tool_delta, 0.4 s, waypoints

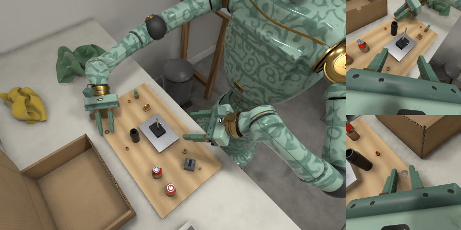R -226 670 346, 13 60 -79, -99 0 -16, 28. L 68 559 302, -78 57 27, 32 0 95, 70. Base. Camera 697, 2 85 52, 100 -2 0

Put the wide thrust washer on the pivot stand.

R499500502499500500500 L500500500 B500500500
